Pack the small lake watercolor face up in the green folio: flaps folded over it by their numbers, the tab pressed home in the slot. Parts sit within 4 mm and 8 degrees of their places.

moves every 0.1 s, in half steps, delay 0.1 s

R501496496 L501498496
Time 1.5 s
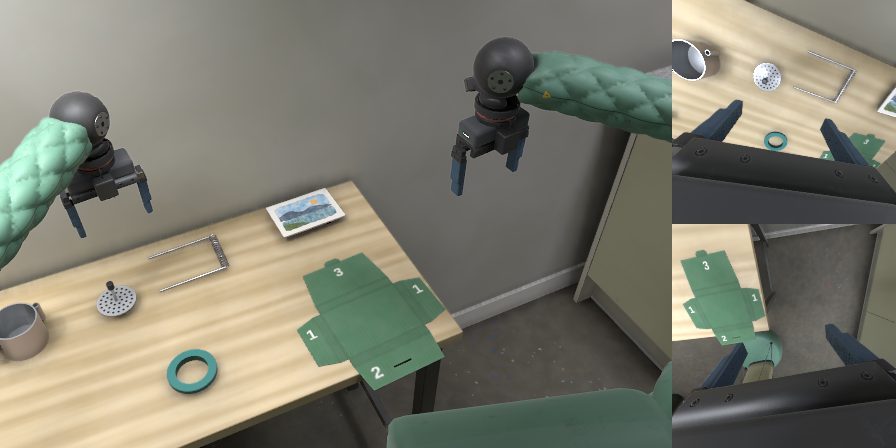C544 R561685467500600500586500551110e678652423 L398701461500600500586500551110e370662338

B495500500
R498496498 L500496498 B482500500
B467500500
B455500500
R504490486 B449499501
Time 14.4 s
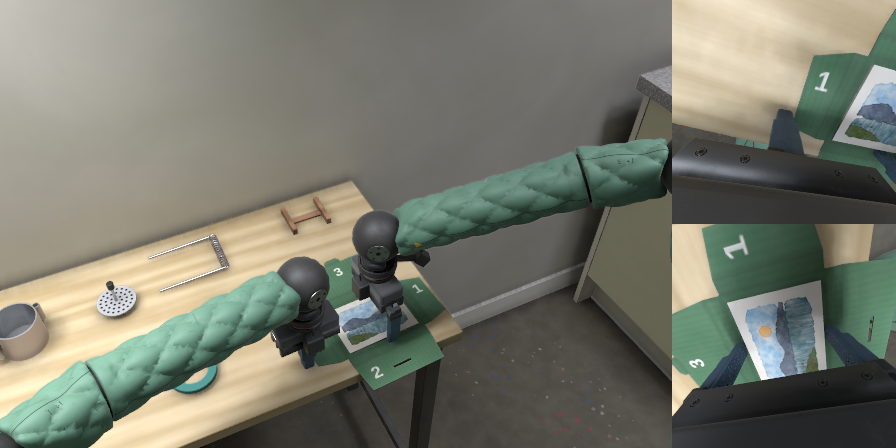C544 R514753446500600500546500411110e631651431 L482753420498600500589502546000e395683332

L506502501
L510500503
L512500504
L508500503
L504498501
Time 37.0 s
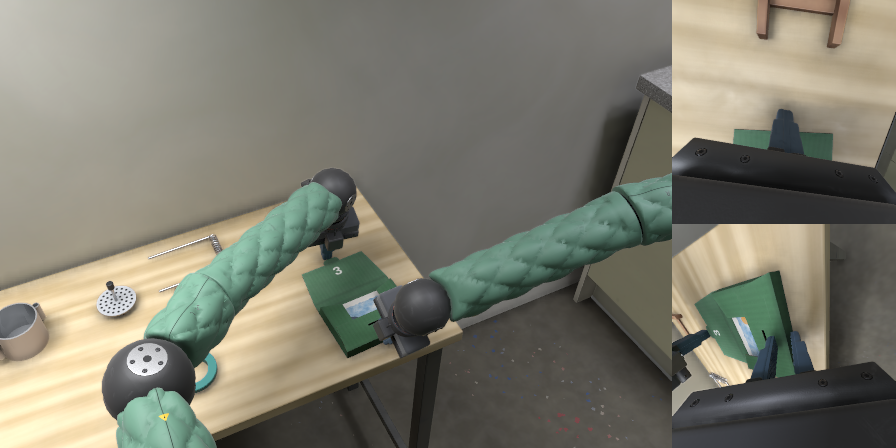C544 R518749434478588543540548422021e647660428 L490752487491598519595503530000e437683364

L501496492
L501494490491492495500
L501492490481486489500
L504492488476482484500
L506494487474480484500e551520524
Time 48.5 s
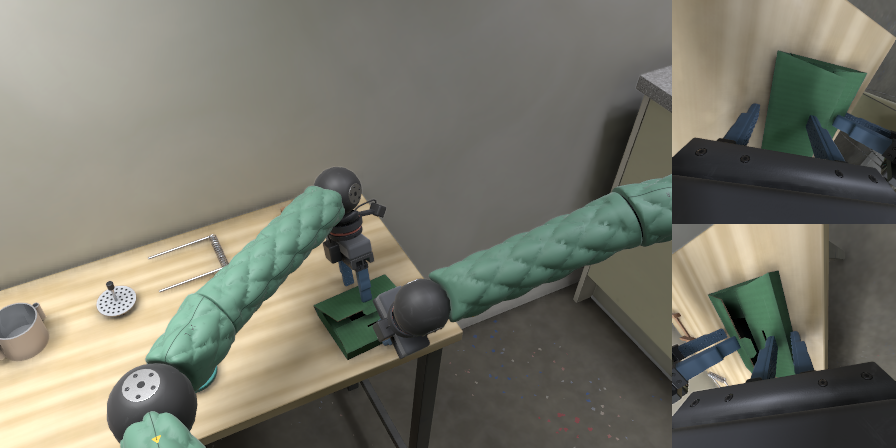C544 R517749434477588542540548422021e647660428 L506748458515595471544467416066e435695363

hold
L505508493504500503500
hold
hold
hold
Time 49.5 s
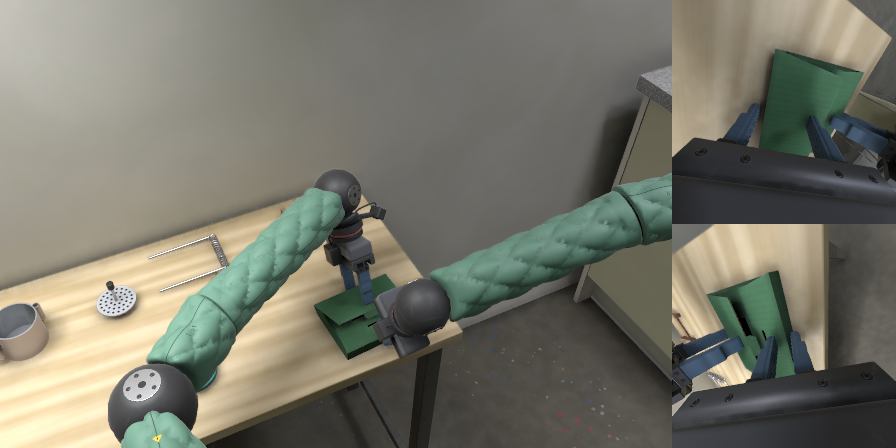C544 R518749434477588542540548422021e647660428 L507749456518593467544462418066e436696363

L506496485504500503500
L506496487506500503500
L504494488506500503500
L504494488504498503500
L503494490504498503500
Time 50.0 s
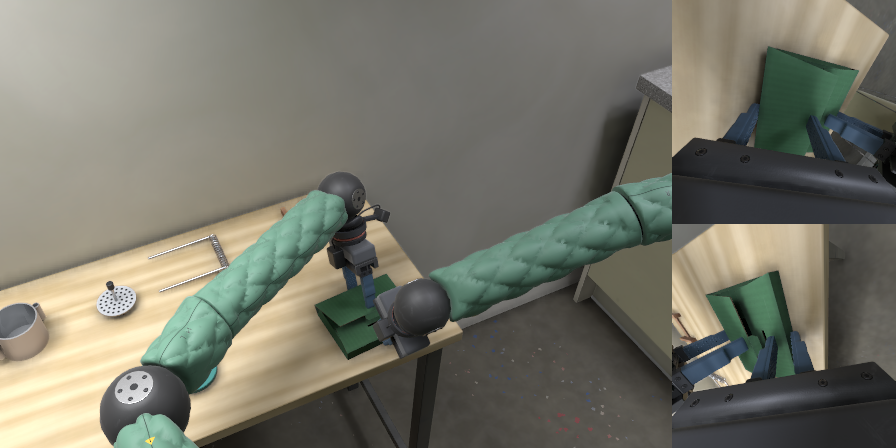C544 R518749434477588542540548422021e648660428 L508748454516594470544466417066e433695362

hold
hold
hold
L503498494504500503500
L503498492508498503500
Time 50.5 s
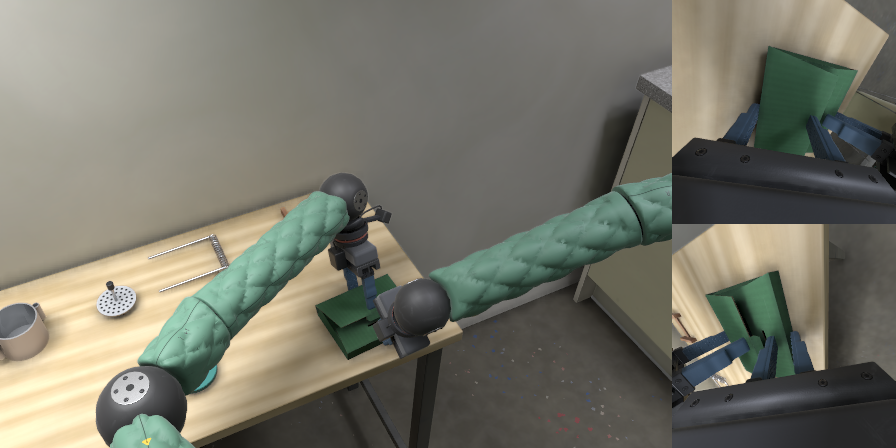C544 R518749434477588542540548422021e647660428 L508747453515595472545468417066e432695362

L503498492512498504500
L503500492511500506500
L501500492511500506500
L501500494509500505500
L501500494507500505500
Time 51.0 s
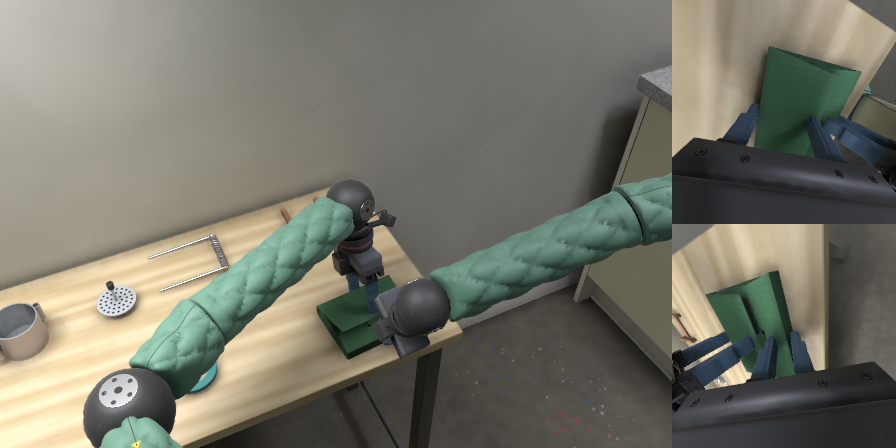C544 R518749434477588542540548422021e647660428 L509748452511598481547478414067e429693360

L503502492506500503500
L503502492504500503500
hold
hold
hold
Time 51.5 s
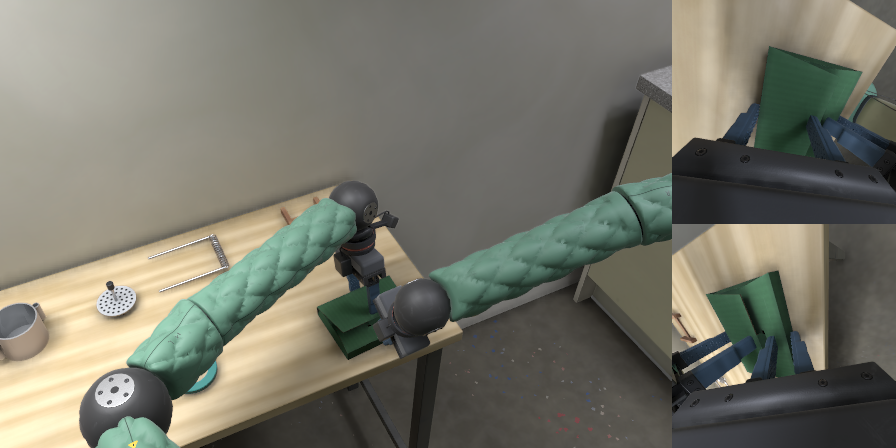C544 R518749434477588542540548422021e647660428 L509747452509598484547481414067e428692359

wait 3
L501506494
L503508492504500503500
L503510492506500503500
L503512492506500503500
L501516492506500503500
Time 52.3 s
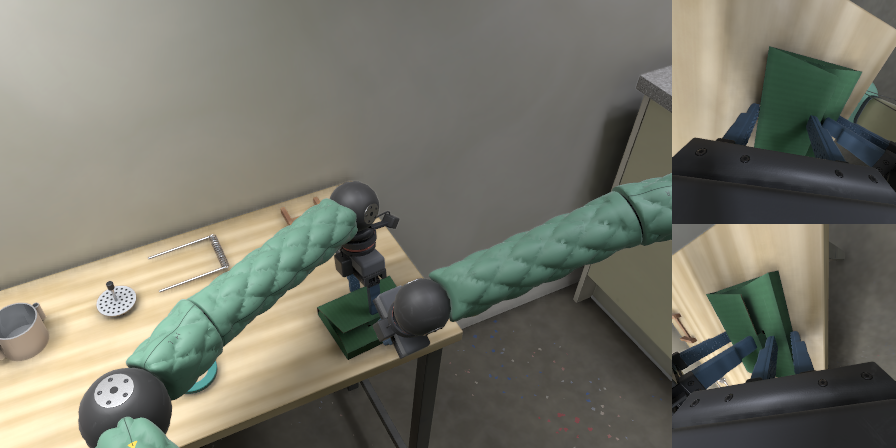C544 R518749434478588542540548422020e647660428 L509747452509598485547482414067e428692359

Le504508503
R500508502 L501518494
L501520496
hold
hold
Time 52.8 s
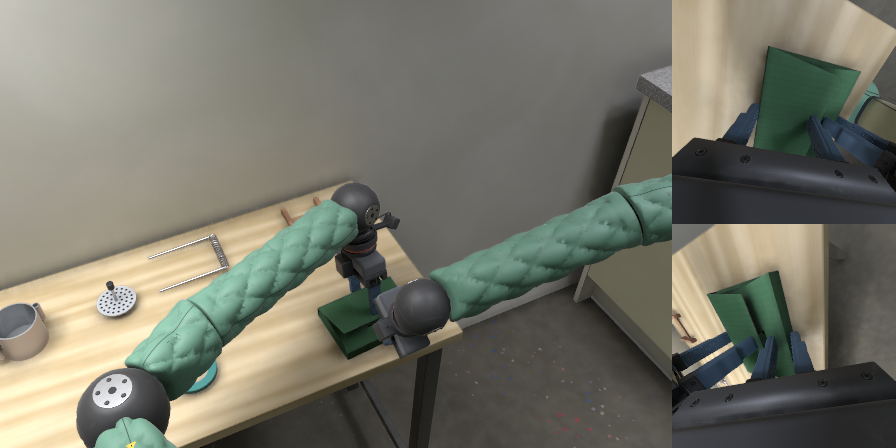C544 R518750434478588542540548422020e647660428 L509747451508599485547483413067e428692359

hold
hold
hold
hold
hold
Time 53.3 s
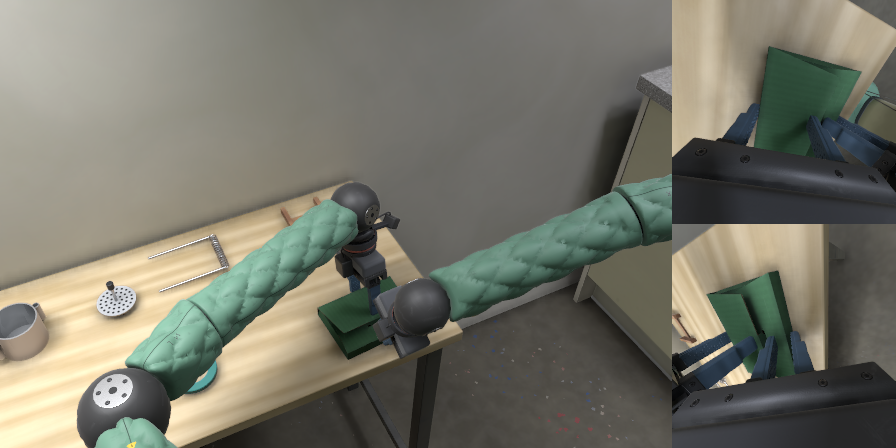C544 R518750434478588542540548422020e647660428 L509747452508599485547483413067e428692359

L501512496
L501504496
L498502498498500500500
L498500500494500497500
L498500502495500495500
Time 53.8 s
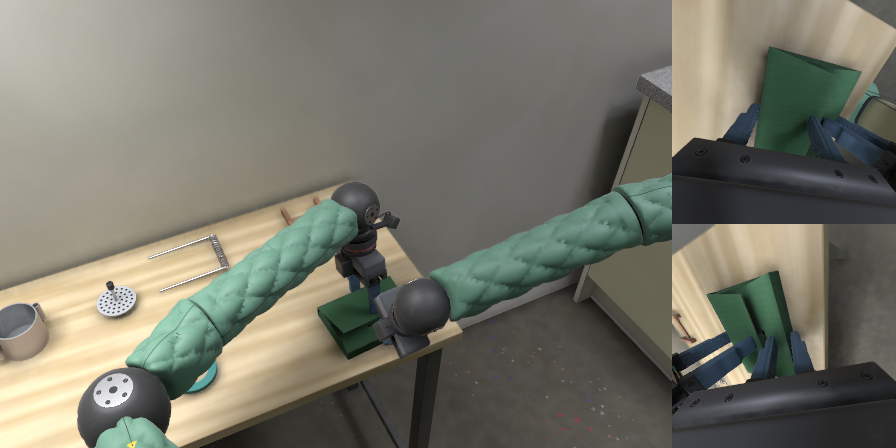C544 R518749434478588542540548422021e647660428 L509747452509598484547482414067e428692359

L498498502496500497500
L498498500
hold
hold
hold
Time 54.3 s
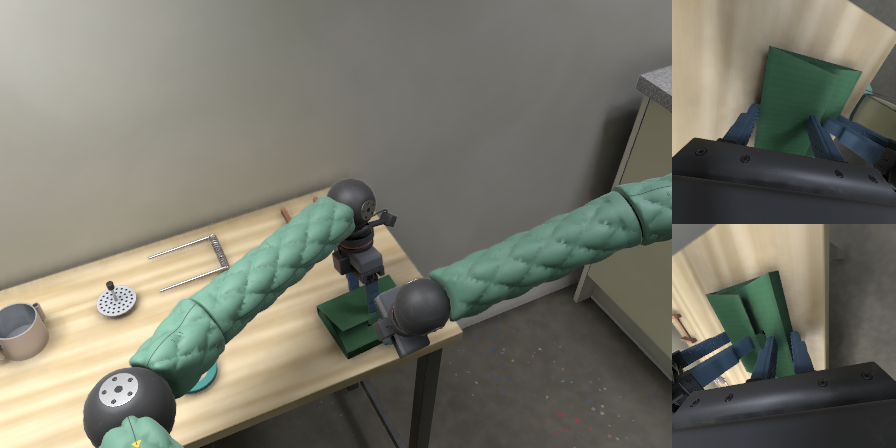C544 R518749434478588542540548422021e647660428 L509748453510598481547478414066e429693360

hold
L498498498
L498498500
hold
L500498498502500500500
L500500498506500503500
L501500496506500503500
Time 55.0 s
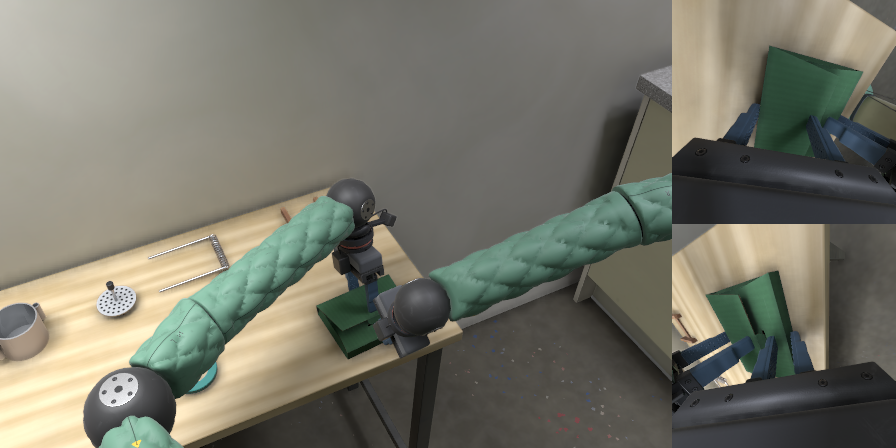C544 R518749434478588542540548422021e647660428 L509748453510598482547479414066e429693360

L501498496506500503500
L501498496506500503500
hold
hold
L498498498
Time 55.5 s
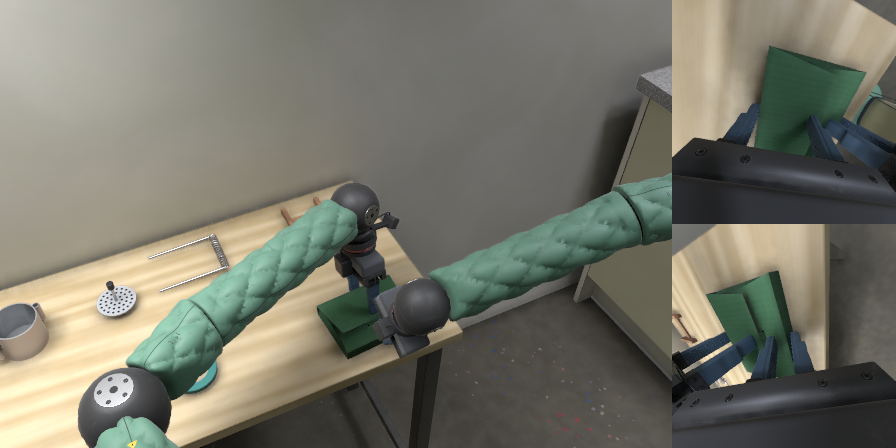C544 R518749434478588542540548422021e647660428 L509748453508599486547484413066e428692359

Le509502505
hold
hold
hold
hold
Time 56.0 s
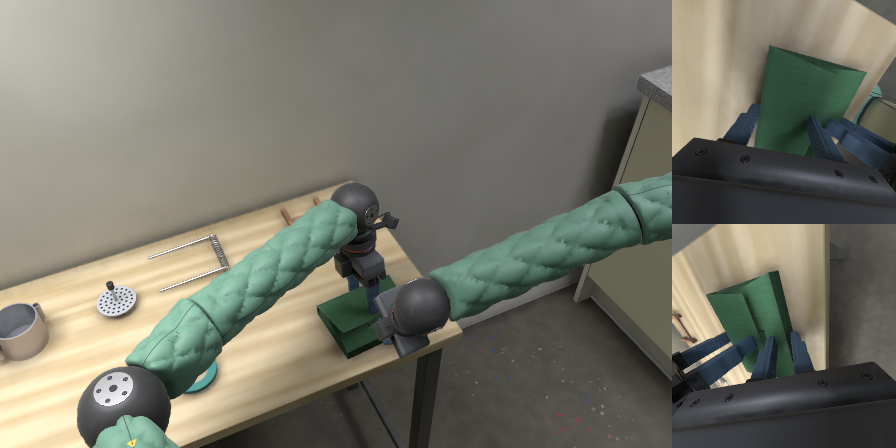C544 R518749434478588542540548422021e647659428 L509748453508599486547484413066e428691359

L501498494502498500500
L503500492506498503500
L503500492506500503500
L503500492504500503500
L503502492504500501500
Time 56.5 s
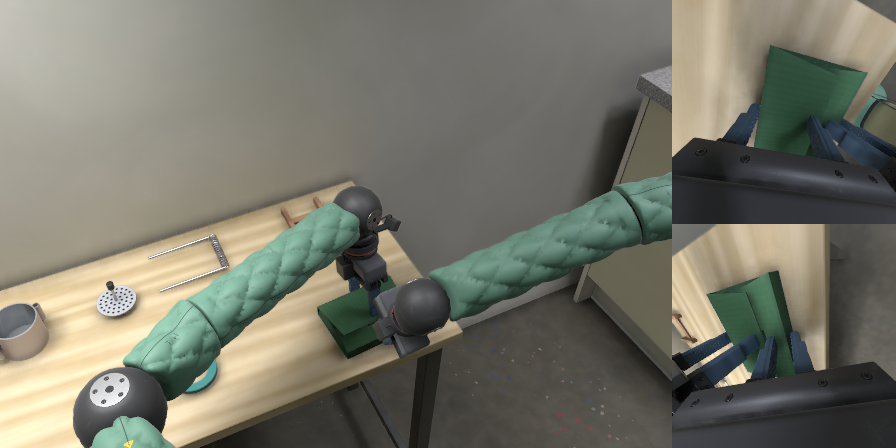C544 R518749434478588542540548422021e647659428 L509748452506599489548488413067e427691359

hold
L501506492500500500500
L503508492
L503508494
L503510494
hold
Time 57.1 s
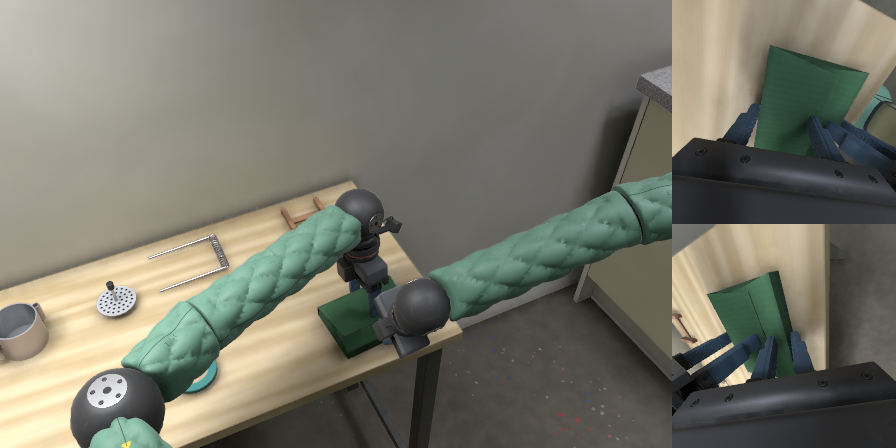C544 R518749434478588543540548422021e647659428 L509749452505600491548490413067e426691358

hold
R500506500 L501502496
R500504498 L500496498
R500494498 L498486502
R503482494 L495472507500500500540
R504458488 L490450511502500500540
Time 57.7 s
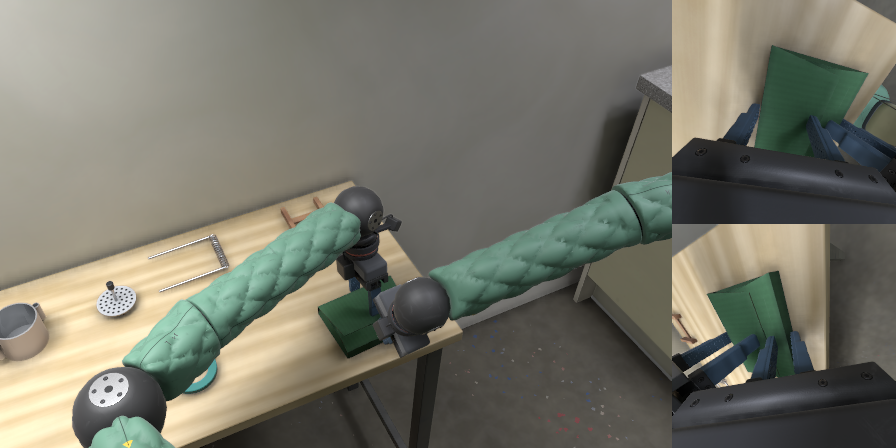C544 R518749434478588542540547422020e647659428 L509747452505599490548489413066e427691359

R507438481 L490432513502500500540
R512430475e512474488 L488424514500500500540e521466509
R515428470500500500540e516470484 L487426518e522464513
R512436471500500500540 L487434518e523472511
R512448475500500500540 L492446515e521482509
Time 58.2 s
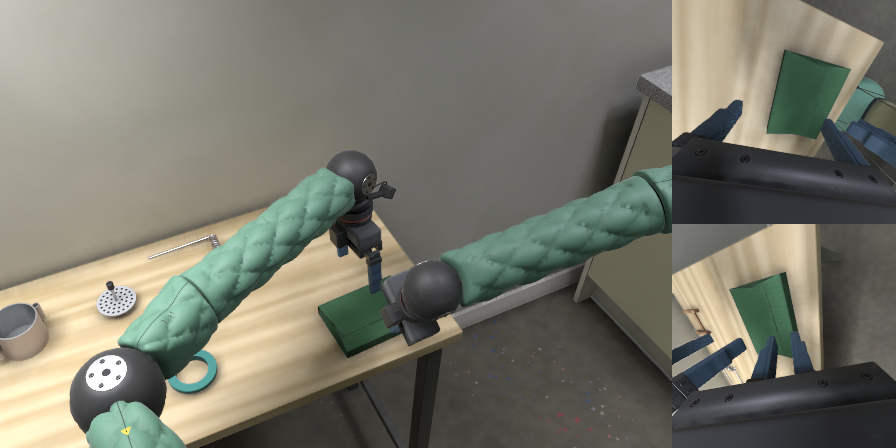C544 R521733429478588542540547422020e652653425 L506730457505599491548489413110e428682359

R507462483500500498540 L494460511
R504474488500500498540 L495474505
R501486492500500500540 L496484501
R501492494500500500527
hold
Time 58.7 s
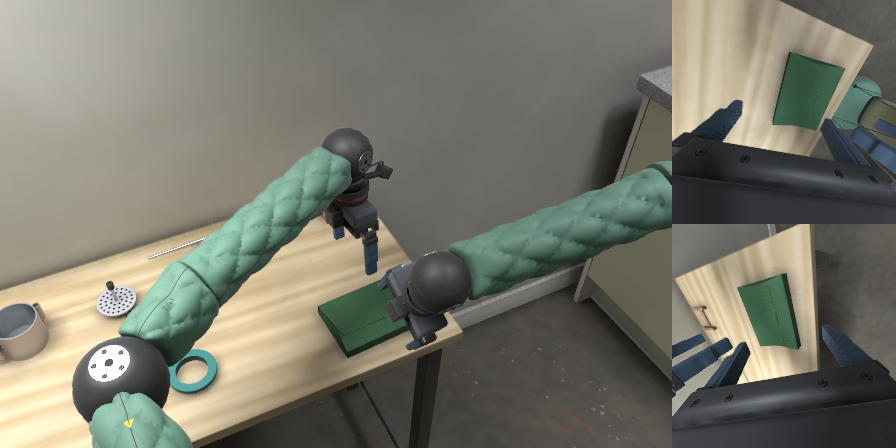C544 R522726426478588542540547422110e655649422 L505723460505599491548489413110e430677360

L498496498
hold
hold
R509506509492504497500 L486510488502504500500
R517516523483508491500 L471526478502510502500
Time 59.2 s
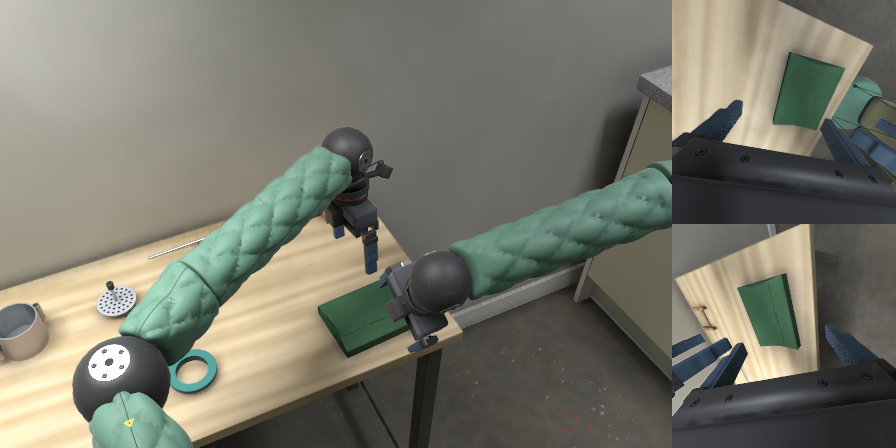C544 R523726426479589541540546421110e655649422 L505723460505599491548489413110e430677360

R525526536475510488500 L456540469501514504500
R530532543472512486500 L449546464501518504500e461524476
R534534545470514484500 L447546464501518504500
R534534545470514484500e484516510 L451546464501516504500
R527534536476512486500 L464548472501512504500
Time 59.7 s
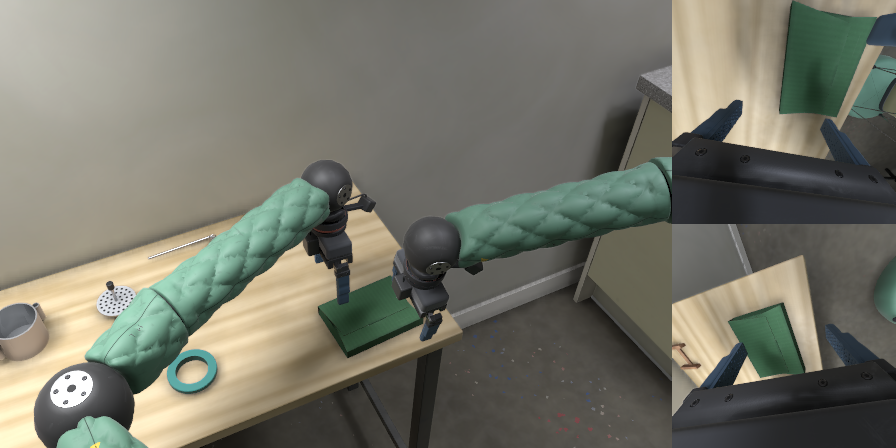C544 R530735437494598520535521409110e657653423 L492735452500600492535492407110e419681354

R524538528481510489500 L476546482502508502500
R515542518489506492500 L487540490
R507536507496502497500 L495530495
R504526501 L499520496
R502516498 L499512496
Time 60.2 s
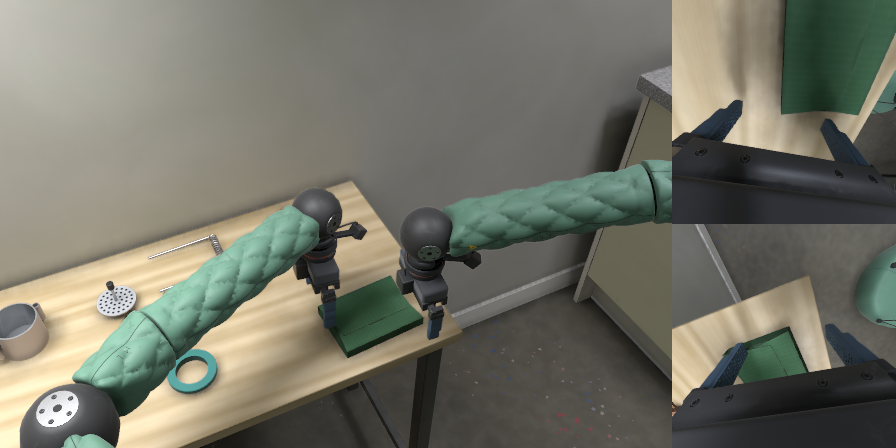C544 R535745443501600508530507405110e656657424 L488746449499600493531494405110e414687350

R501506496 L498504498
R499502496
L500498498
hold
hold
hold
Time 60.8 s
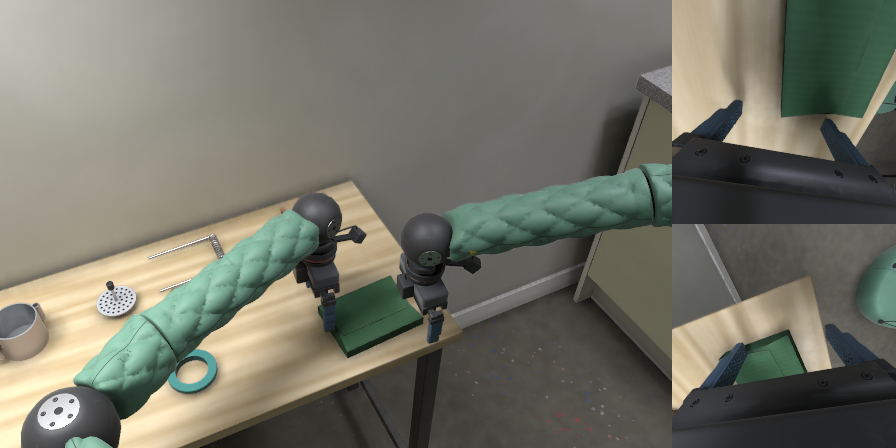C544 R535747443501600508530507405110e655659425 L487747449499600493531493405110e414689350

R500502498 L498500498
R500508498500500498500 L500504498500500502500
R500508498 L500506498
R498502498e487500506 L502504498
R497498495e485498506 L502500498
R495498495
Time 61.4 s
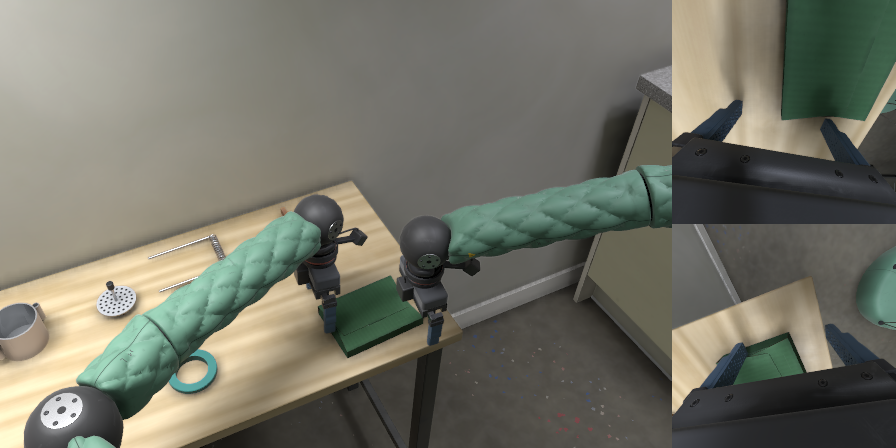C544 R535749443502600508531507405110e655659425 L488749449498600492531493405110e415689350

L502498498
R498500498 L502500498
R500502498 L500502498
R500504498 L498502498e507504509
Re489508506
